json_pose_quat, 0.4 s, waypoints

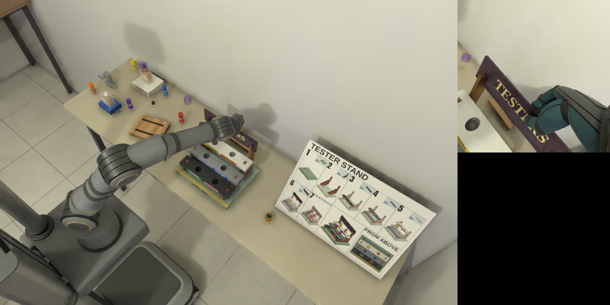R 588 -137 213, 10 11 -99, 98 15 12, 1, tips 14 35 102, 18 50 105, 3 48 102. Base. Camera 0 -592 1171, 44 36 -83, 64 -77 0
{"arm": {"position": [0.588, -0.137, 0.213], "rotation": [0.003, 0.647, 0.759, 0.073], "gripper": 0.001, "thumb": [0.014, 0.035, 0.102], "index": [0.018, 0.050, 0.105], "middle": [0.003, 0.048, 0.102]}, "base": [0.000, 0.000, 0.000]}

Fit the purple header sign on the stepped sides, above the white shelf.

{"arm": {"position": [0.588, -0.137, 0.211], "rotation": [0.002, 0.647, 0.759, 0.073], "gripper": 0.006, "thumb": [0.014, 0.033, 0.102], "index": [0.018, 0.052, 0.105], "middle": [0.003, 0.050, 0.102]}}
